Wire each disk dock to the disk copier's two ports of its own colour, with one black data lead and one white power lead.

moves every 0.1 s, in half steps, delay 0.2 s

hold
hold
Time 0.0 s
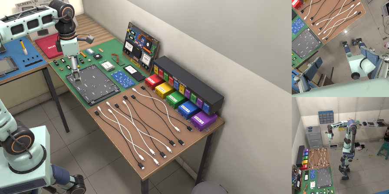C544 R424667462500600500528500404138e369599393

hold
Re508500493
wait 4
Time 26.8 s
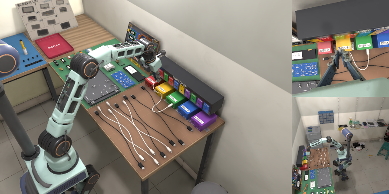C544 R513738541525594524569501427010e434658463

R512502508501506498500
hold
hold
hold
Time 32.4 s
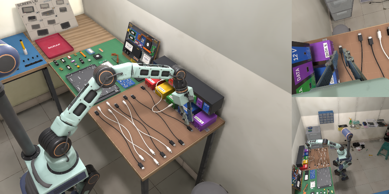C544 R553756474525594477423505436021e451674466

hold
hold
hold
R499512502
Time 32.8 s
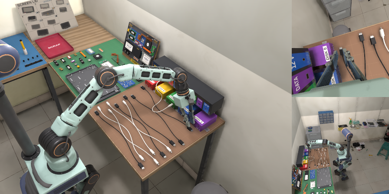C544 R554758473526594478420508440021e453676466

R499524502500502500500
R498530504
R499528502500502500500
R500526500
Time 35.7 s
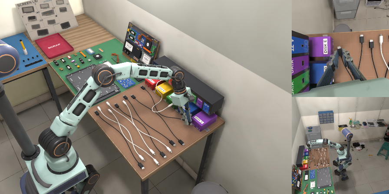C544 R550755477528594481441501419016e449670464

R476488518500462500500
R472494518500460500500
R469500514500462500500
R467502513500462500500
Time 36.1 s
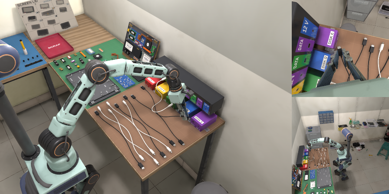C544 R547752480532594488464501407016e444664461

R468502516501462503500
R468500516501462503500
R469500514500462500500
R467500513500462500500
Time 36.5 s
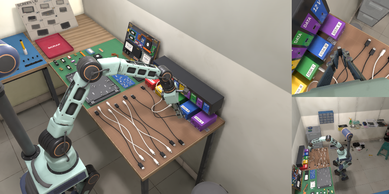C544 R540752484534594498493501400016e439657456

R469502514500462500500
R477506516500462500500
R485510517501464503500
R499516517501466503500
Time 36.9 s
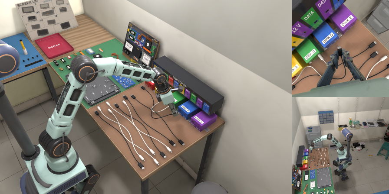C544 R533752487534594508522500402016e435652449

R508520517500468500500
R514524518501470498500
R518526517500472500500
R521520516500480500500
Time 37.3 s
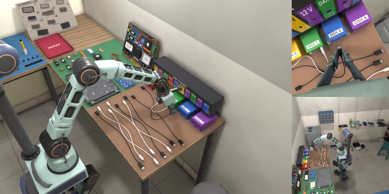C544 R533756491530594517549500413016e441653445

R520512514500488500500
R509504509
hold
R500498500501500498500
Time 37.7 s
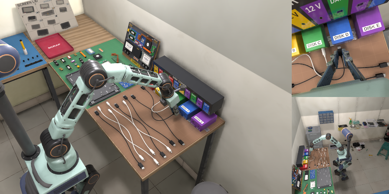C544 R536760494527594521560500420016e446656445

hold
hold
R502500501
R505500503
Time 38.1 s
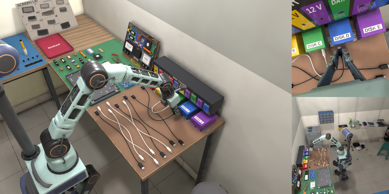C544 R537760494528594521560500420016e446656445

R509500504
R512500508
R513500510
R516500512
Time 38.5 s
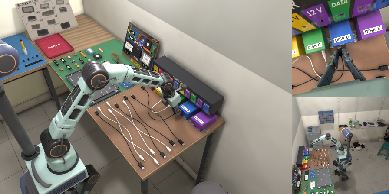C544 R538760495527594521560500420016e447658446

R520500514
R524500516
R520500514
hold
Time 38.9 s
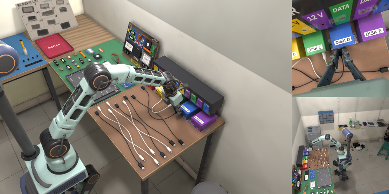C544 R540760497526594520560501420016e449659447

hold
R506500505
R499500497
R497500496
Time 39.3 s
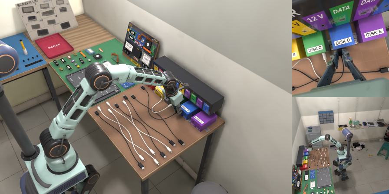C544 R540760497526595520560501420016e450660448

hold
hold
R500500500499500502511
hold
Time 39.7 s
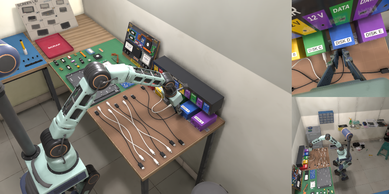C544 R540760497528594521560500420016e448659447

R500498500500500500500
R500500500
hold
hold
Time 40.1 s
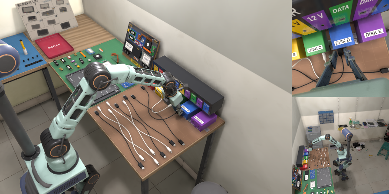C544 R540760496527594521560501420027e448659447

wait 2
R496486498500498500500
R491470496500494500500
R480454500500484500500
R473448511500472500500
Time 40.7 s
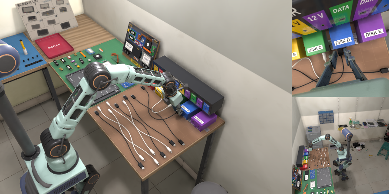C544 R539758496527594522561500421027e447657446

R462450533500466500500
R456462552500464500500
R453468562500462500500
R453468562500462500500
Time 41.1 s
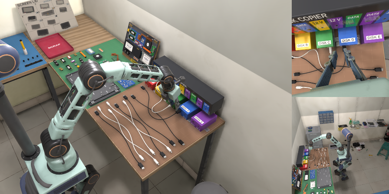C544 R533747501522594527576500435027e444654442

R453466562500462500500
R453466562501462503500
R454468560501462503500
R454470560500464500500
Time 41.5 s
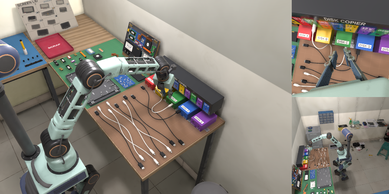C544 R522740514514594532592500460027e443653444

R454472560500464500500
R454476560502462501500
R453484562502462501500
R450492565500464500500
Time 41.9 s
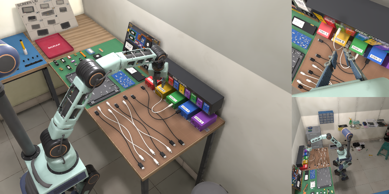C544 R512734528504594534599500487027e444656447

R452504564500464500500
R458518556502462501500
R465540546502462501500
R469558538500462500500
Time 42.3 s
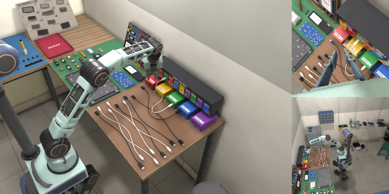C544 R502733541495594534599500515027e447661454

R470566535500462500500
R471566533502464501500
R471564533502466501500
R472558531500468500500
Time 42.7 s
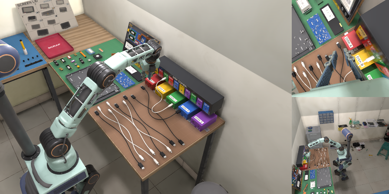C544 R495745550485594531590500543027e452670460

R478544523501476498500
R487528514501484498500
R493512506
hold
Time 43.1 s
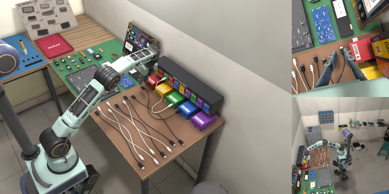C544 R489757555479594527579500561027e454677466

hold
hold
R507512499503500499495
R510522498504502495500
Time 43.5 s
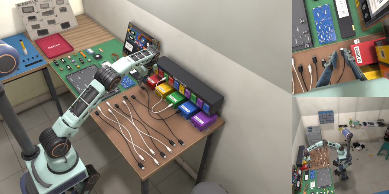C544 R489758556479594527578500563027e454677466

R510530498
R505528498
R504528500
R500524500
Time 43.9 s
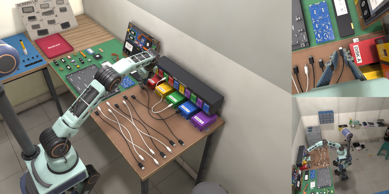C544 R490762556481594529578497562022e455678465

R498514499499500502500
R501506498497500505500
hold
R500500500
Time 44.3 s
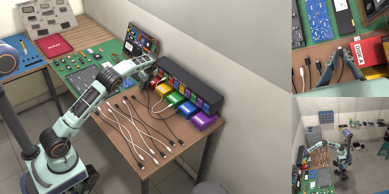C544 R491767556480594528578498562022e456680466

hold
R500500500498500499478
R500500500
hold
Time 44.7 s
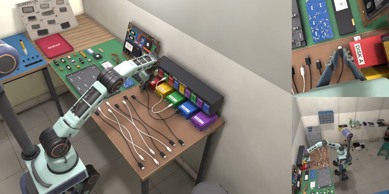C544 R491767555478594528578500562022e456681466

hold
hold
hold
hold
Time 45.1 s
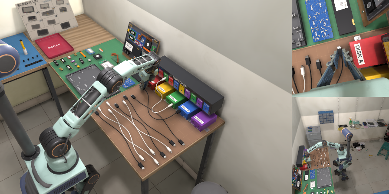C544 R491767555479594527578500562016e456681467

hold
R497484496500502500500
R494468493500504500500
R503452488500516500500
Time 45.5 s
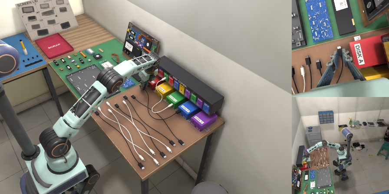C544 R490766555479594527579500562016e456680466

R516444485499528502500
R526438483499534502500
R527444486500536500500
R527446486500540500500
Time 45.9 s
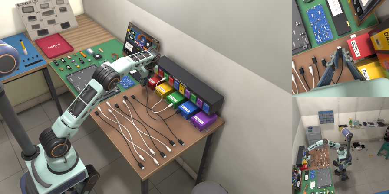C544 R492756553483594530587500550016e454674463

R527446486500540500500
R528448487500538500500
R527450484500538500500
R529460476500538500500
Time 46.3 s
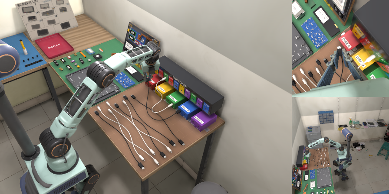C544 R498744549492594534598500522016e449666459

R531468468500536500500
R532480460500538500500
R533490454498538499500
R532496451498538499500
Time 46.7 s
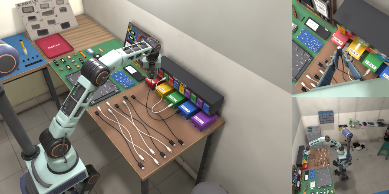C544 R506735542503594535599501489016e444659454

R534498447500538500500
R534498447500538500500
R534498447498538499500
R531498448498538499500
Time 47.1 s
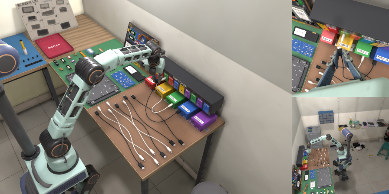C544 R512734532512594533594501465016e441655451

R533498449500538500500
R538504462500536500500
R540512481498534499500
R544522505498532499500
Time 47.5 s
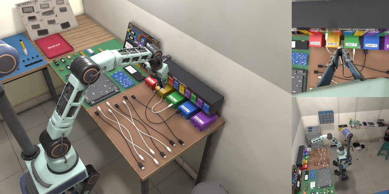C544 R521734520522594528577501437016e438652448

R546526524500530500500
R543524527500522500500
R529516523500512500500
R515506511
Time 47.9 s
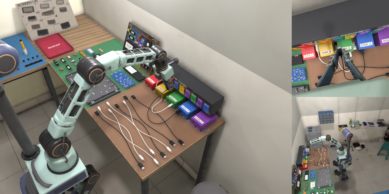C544 R530739524526594522562501422016e443659456

hold
R500498500501500498500
hold
hold
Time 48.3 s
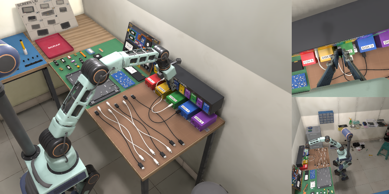C544 R532740525527594521561501420016e444661457

R502500501
R504500502
R508500506
R512500508
R513500510
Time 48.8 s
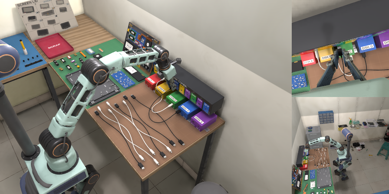C544 R532740525527594521561501420016e444661458

R515498511
R520500514
R524500516
R518500513
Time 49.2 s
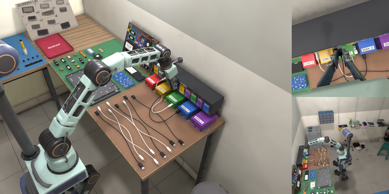C544 R534740527526594521561501421016e448666460

hold
hold
R507500503
R499500497
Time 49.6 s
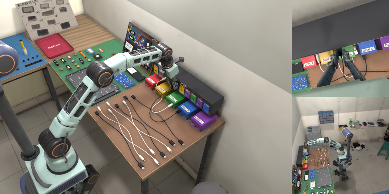C544 R535740528525595520561501420016e449667461

R497500496
hold
hold
R501498498500500500511
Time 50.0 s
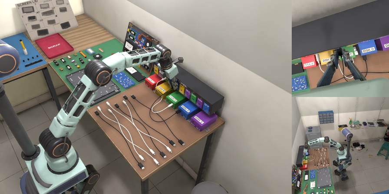C544 R535740527527594522561501421016e447664459

hold
R500498500
hold
hold
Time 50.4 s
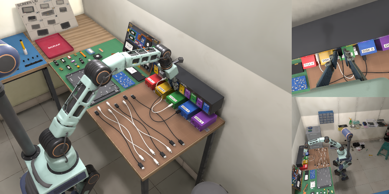C544 R535740527527594522561501421027e447664459

hold
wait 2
R497486496
R492472494500496500500
R484460492500484500500
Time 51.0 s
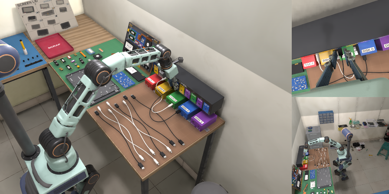C544 R535740527527594522561501421027e447664459

R475462493500472500500
R461476499500466500500
R447494508500464500500e480476482
R441504512499464502500e478478485
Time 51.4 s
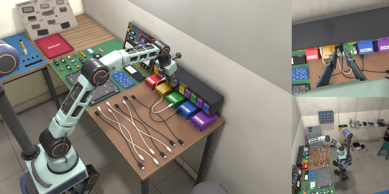C544 R529731526523594526574501433027e444659454

R439504511499462502500
R440504509500462500500
R438506510500464500500
R439504511500464500500
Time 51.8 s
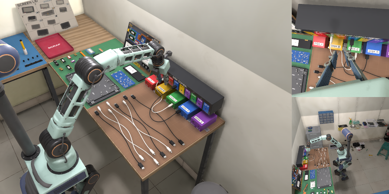C544 R516732528515594532590500456027e439654450

R439504511499462502500
R440504509499464502500
R438506510500464500500
R438508510500464500500
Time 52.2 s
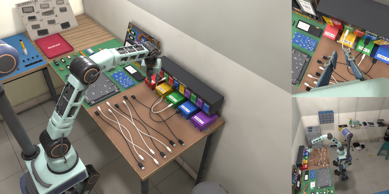C544 R503733531506594534598500482027e437651447

R443512509499464502500
R455526507499464502500
R463540507500464500500
R466550506500462500500
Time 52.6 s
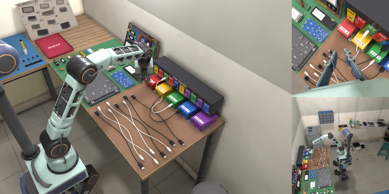C544 R492735533498594535600500506027e435650445

R470550503499464502500
R468552503499464502500
R467550504502464501500
R467546504502466501500
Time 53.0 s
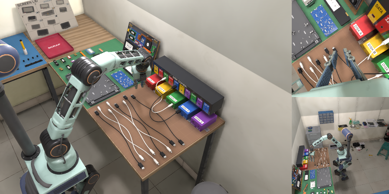C544 R485746534489594532594500533027e439652446

R471542502500468500500
R475532502500476500500
R484520501500486500500
R494508499500494500500
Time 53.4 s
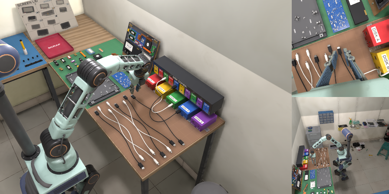C544 R477757535480594529582500557027e444656449

hold
hold
hold
R500510500
R500520500500498500500
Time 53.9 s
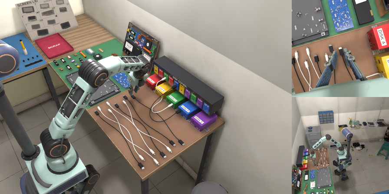C544 R476758535479594528580500560027e445657449

R500530500
R500534500
R500530500
R500526500
